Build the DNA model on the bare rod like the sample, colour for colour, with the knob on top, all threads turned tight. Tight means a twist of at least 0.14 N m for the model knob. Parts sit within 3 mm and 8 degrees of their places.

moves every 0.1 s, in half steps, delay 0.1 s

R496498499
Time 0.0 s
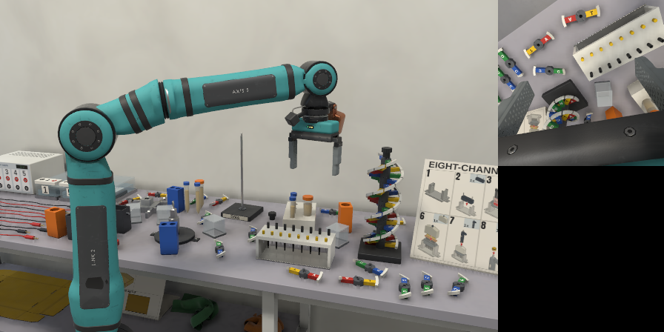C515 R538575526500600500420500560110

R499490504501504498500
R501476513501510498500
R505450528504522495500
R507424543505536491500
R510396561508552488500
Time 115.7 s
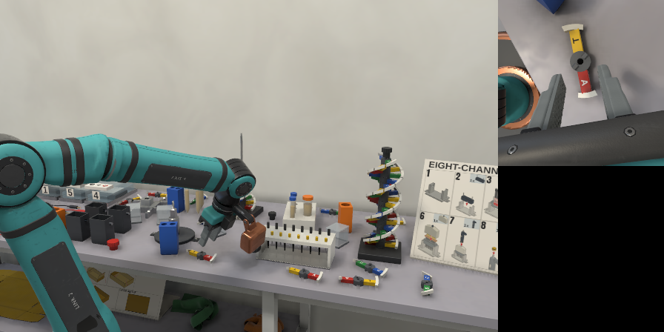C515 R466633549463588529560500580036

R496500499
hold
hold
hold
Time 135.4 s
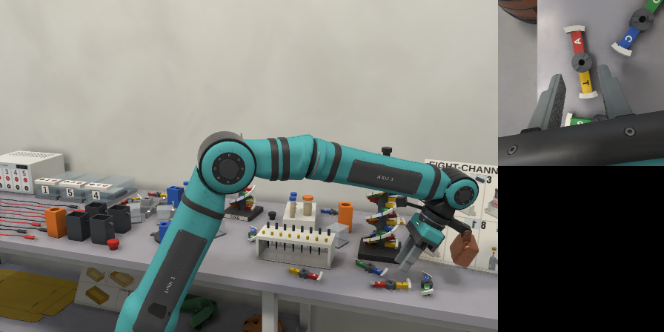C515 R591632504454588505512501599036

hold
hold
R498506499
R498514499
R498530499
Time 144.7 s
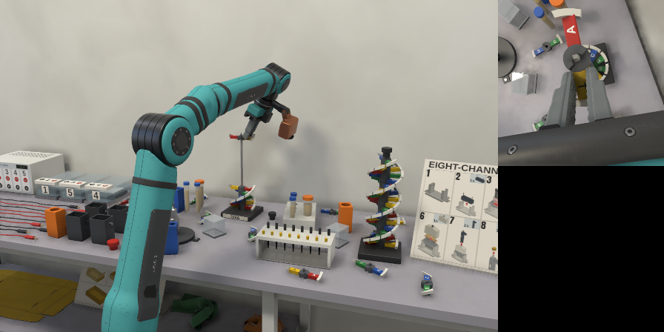C515 R497576639458588522547500588013

R503586503499458498500
R503600505499450498500
R503610505498446499500
R503610505500444500500
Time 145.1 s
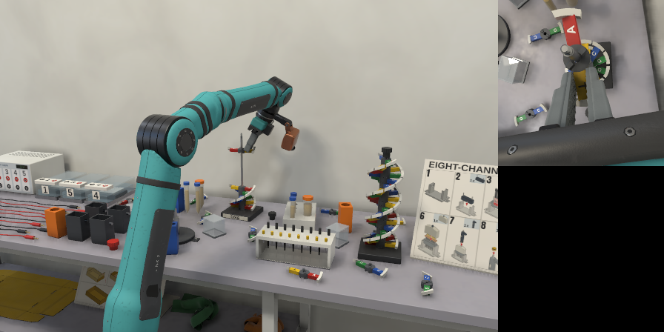C515 R498591640455589511524500597013

R501606504500446500500
R499600504500450500500
R499586502500460500500
R500568500500472500500
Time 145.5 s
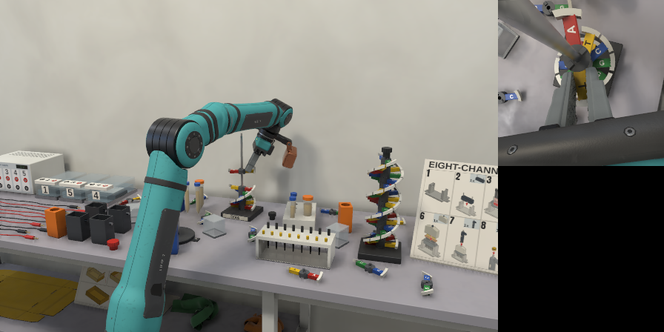C515 R498607642453588499496500600013

R501544498
R499524496501494498500
R499510496
hold
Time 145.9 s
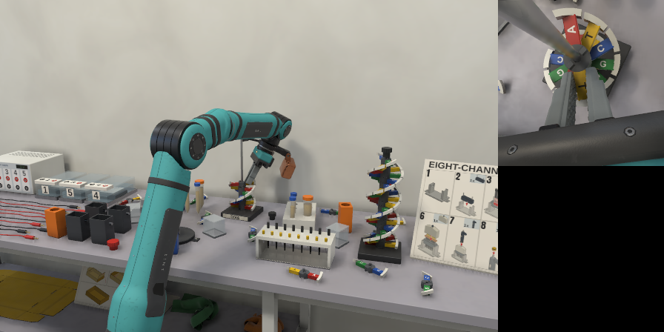C515 R498618642454588493484499599013

hold
hold
R501498498500500500500
hold
hold
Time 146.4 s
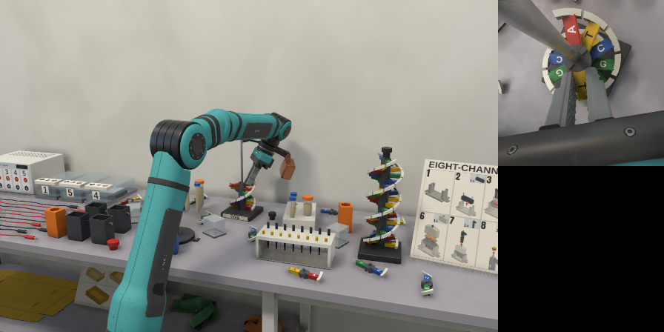C515 R498618642453588493484499599013

hold
R501498498500500500500
hold
hold
hold
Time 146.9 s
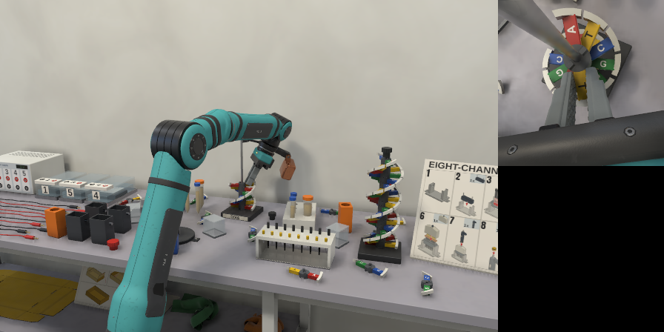C515 R498618642453588493484500599013

R499498498501500498513
hold
R499496498
hold
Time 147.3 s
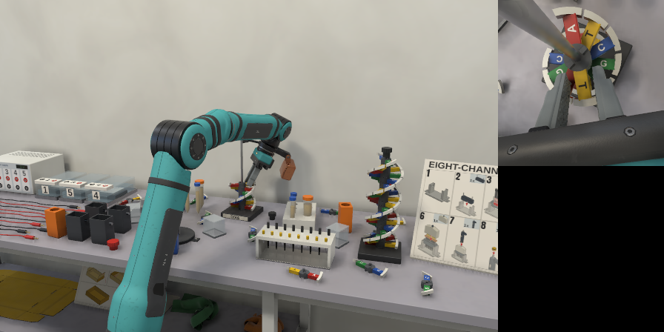C515 R498618642454588493484500599026

R501494498
R504484499
R513472497
R528452495501502498500
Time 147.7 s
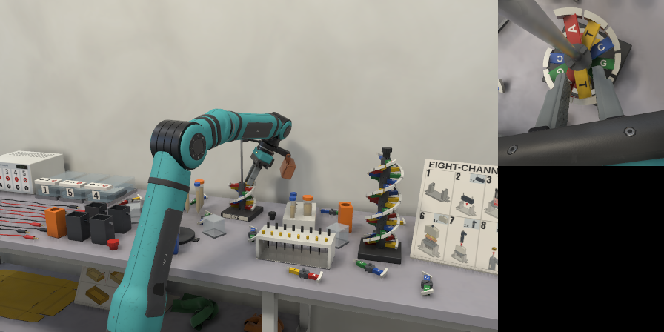C515 R498617642454588493484500599026

R545436487501506496503
R564422470504514493500
R579416447506522491503
R589418418508528486500
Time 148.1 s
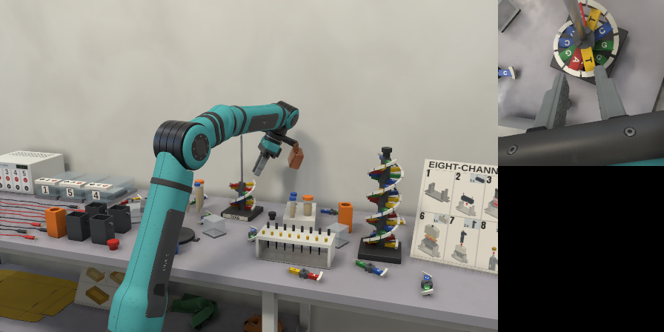C515 R507606640456590496489499599032

R590422398510534480503
R588430383511536476500
R582432375511536474500
R579438370509536474500
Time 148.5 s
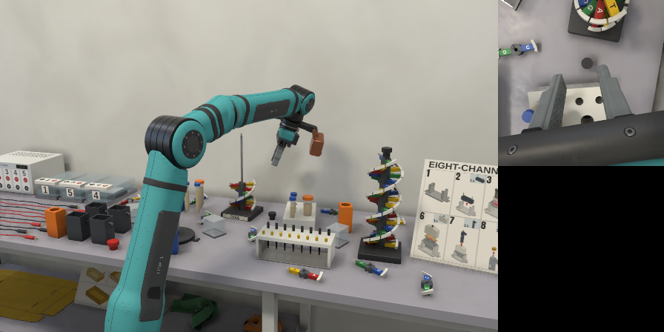C515 R524592619469594511511492599035

R576440367509538474500
R573446362507540473500
R571450360507540475500
R572460356506542479500
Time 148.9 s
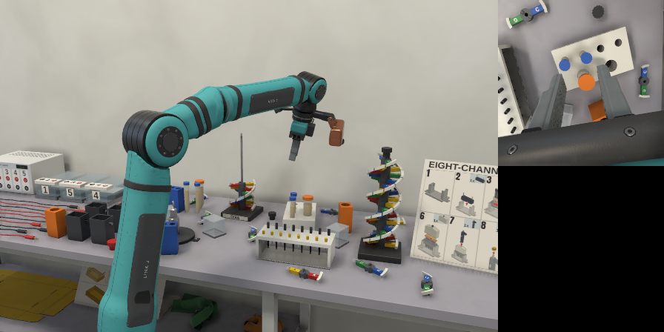C515 R537582596488597521532484593035

R572472356507544483500
R575488355505546489500
R574502357506548493500
R578520360507550498500
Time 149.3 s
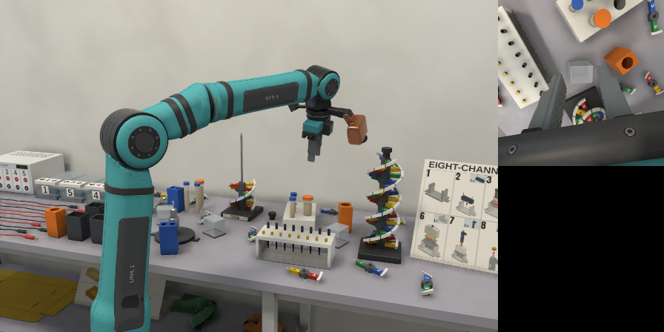C515 R548579574500596526552477583035

R579534362510552503500
R580548366511552507500
R580558373511554511500
R581568379511554513500
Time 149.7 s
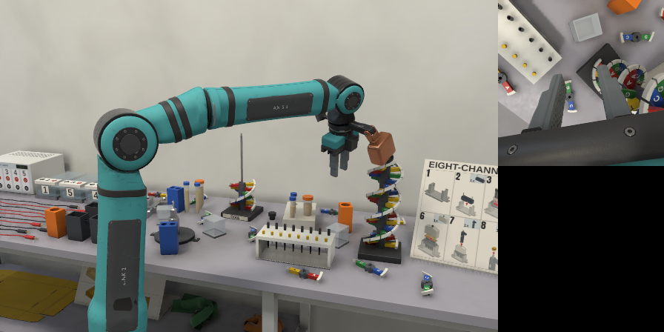C515 R562585550507595531575474561035

R583578386512556516500
R586586391512556516500
R586592397514558518500
R587594401514558518500
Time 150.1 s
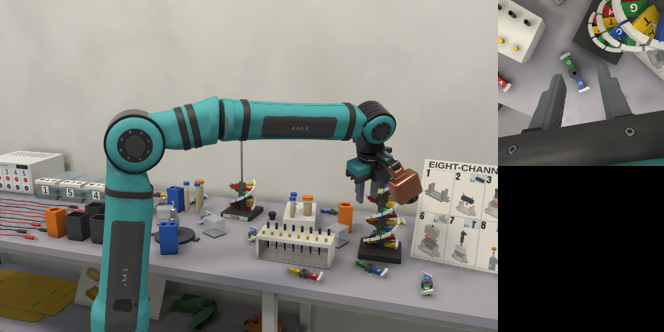C515 R577598530509593536593479531035

R588598406514558518500
R589600408514558516500
R586600412514558516500
R581596416512556516500
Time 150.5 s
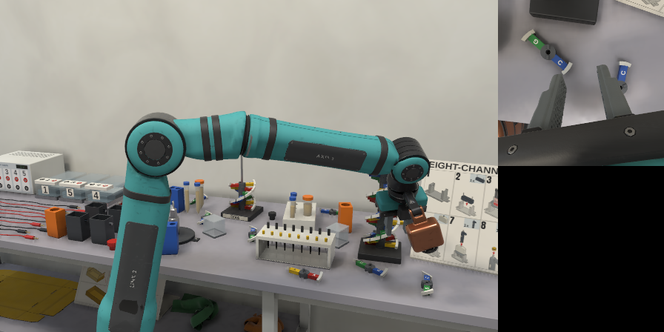C515 R595618511513590542599490490035

R572584426511550513500
R555566444508538510500
R536544460506526508500
R518522480503514503500
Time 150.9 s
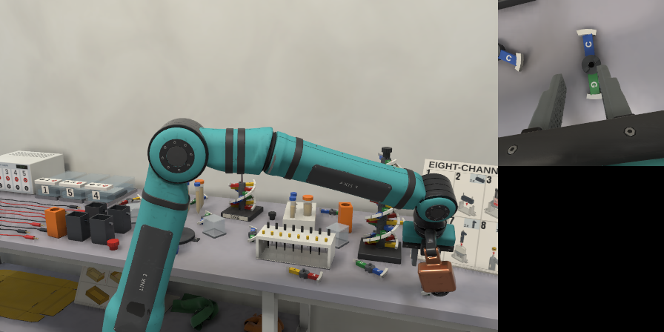C515 R606631500517588543594499465035

hold
hold
hold
hold
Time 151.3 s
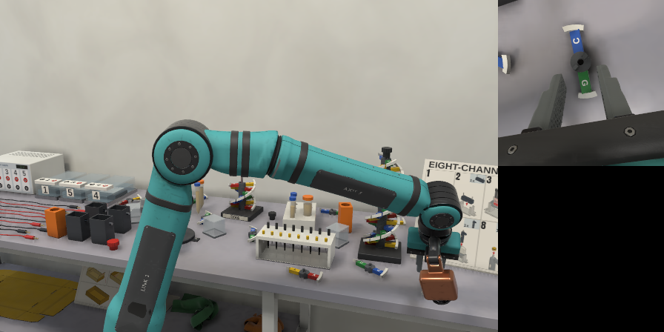C515 R607633499518588544593500462035

hold
hold
R496496501
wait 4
R498504501
R498512501
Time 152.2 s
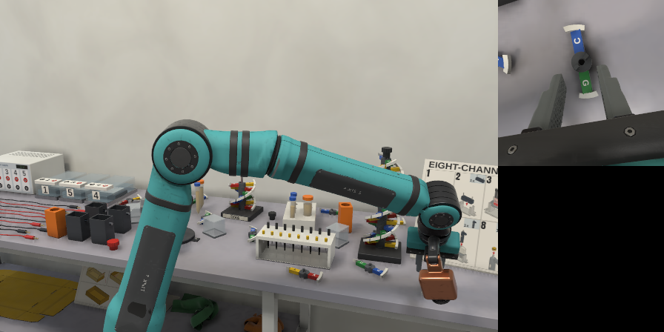C515 R607633499518588543593500462035

R498530499
R498540499
R499548498
R496546499
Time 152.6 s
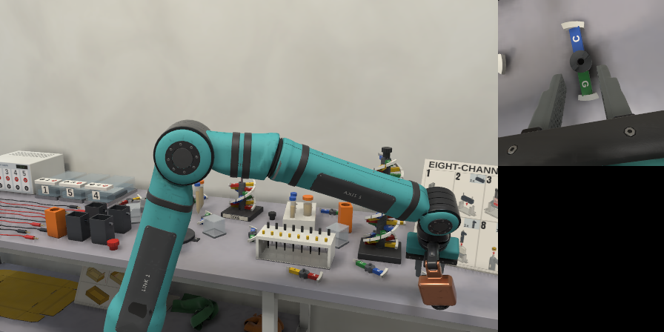C515 R607638500518588544593500462035

R496536499
R496522499
hold
hold
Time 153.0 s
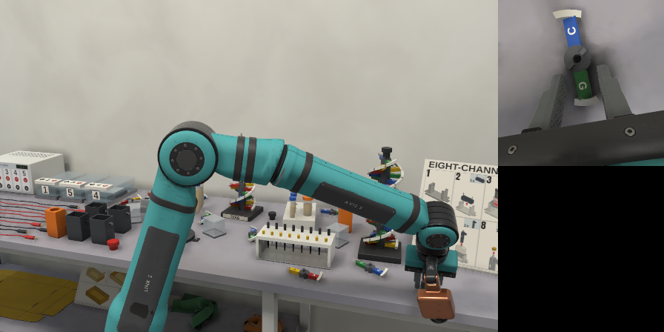C515 R607645500518588544593500463035

R498498499
hold
hold
R498496499500500500465
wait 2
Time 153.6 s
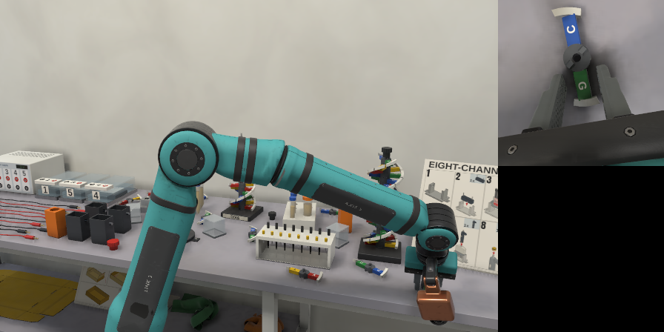C515 R607645499518588543593500462015

hold
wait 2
R498488501
R498474501
R495452503499496498500
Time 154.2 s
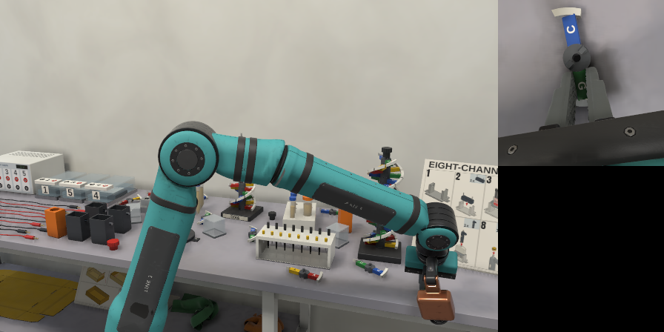C515 R607644500518588543593500462013

R490434506497490495500
R481420516492474490500
R470412527488458484500
R458414540484438477500
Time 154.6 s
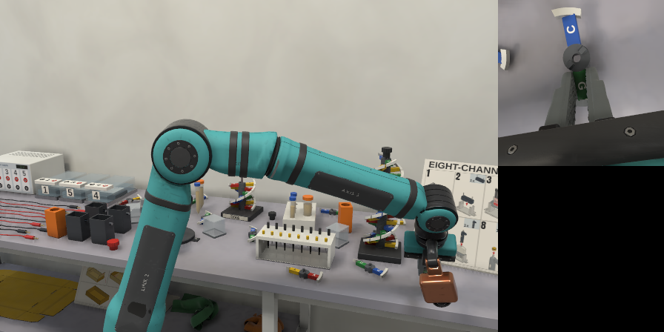C515 R604632502517589542597494475013

R448416548481424470500
R440420554480416466500
R437420555480414466500
R436416559480412466500
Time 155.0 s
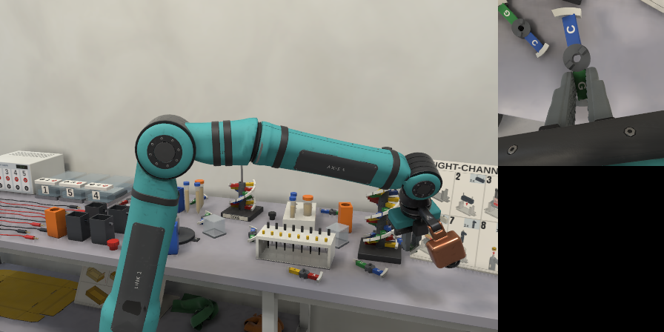C515 R596619510515591539596477517013

R436416561480412466500
R433416563480412466500
R433416565482412466500
R432416566482412466500
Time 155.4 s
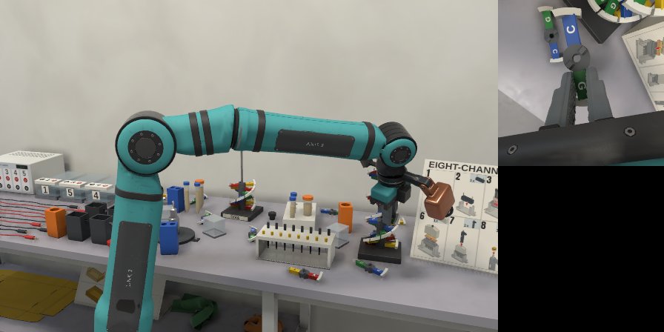C515 R584604522514593534561465571013

R432416568483412464500
R431422572482412466500
R429426572482410466500
R429432576480410468500
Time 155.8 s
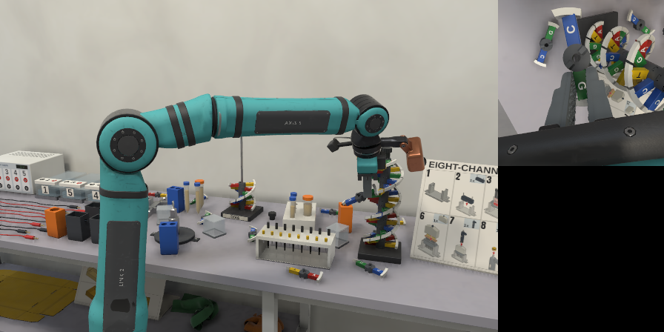C515 R574591533516594532514466593013

R429436578480410468500
R428442580482412468500
R430448582481412470500
R427452584481410470500
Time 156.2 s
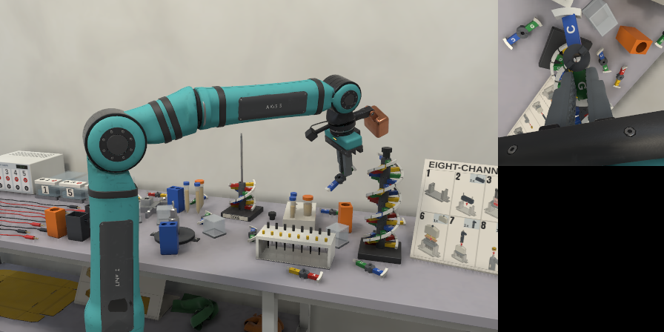C515 R561580548518594528451484586013

R429456586479410469500
R429460586479410469500
R428460588479412469500
R426462588479412469500
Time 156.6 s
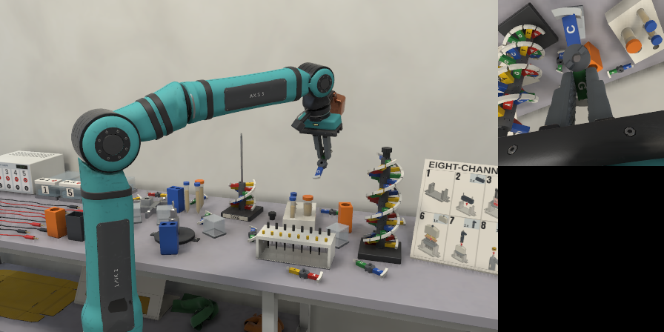C515 R549573564521594526412506548013

R426462590479412469500
R426466588477410469500
R428468588477410469500
R428470588477410471500
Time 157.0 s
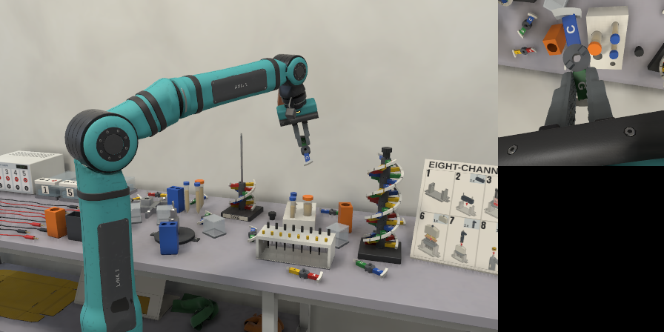C515 R536567580525593525404528494013

R428468588477412471500
R428470588477412471500
R428472588477412469500
R428474588477412469500
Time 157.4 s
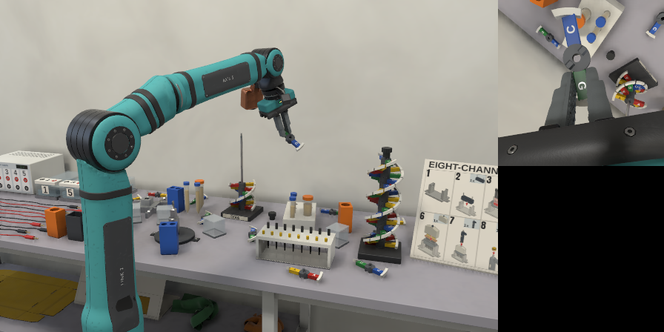C515 R524562596529592526428539442013

R429476586477412469500
R429480586475412468500
R429482584475412468500
R429486584475412468500
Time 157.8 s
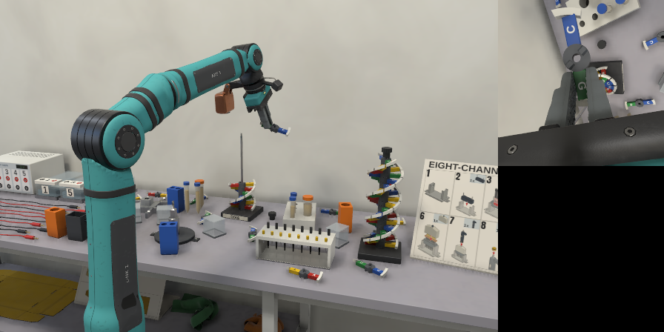C515 R512559611532590528477536410013

R430488582475412468500
R430494582475412468500
R430502580473412470500
R434514575474418472500
